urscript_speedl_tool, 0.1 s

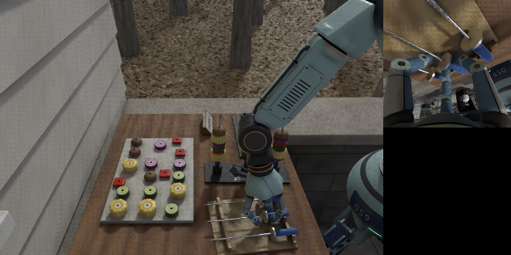R 196 624 494, 24 96 -14, 93 -19 30, 26, tips 0 -36 146, 18 9 150, -8 2 146. Base. Camera 656, -1 57 82, 100 1 0

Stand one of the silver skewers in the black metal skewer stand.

speedl(in_tool([-0.013, 0.010, -0.059, 0.12, -0.03, -0.08]), a=5)
rq_move(234)
set_thumb([0.000, 0.000, 0.000])
set_index([0.000, 0.000, 0.000])
set_middle([0.000, 0.000, 0.000])
set_base([0.000, 0.000, 0.00])
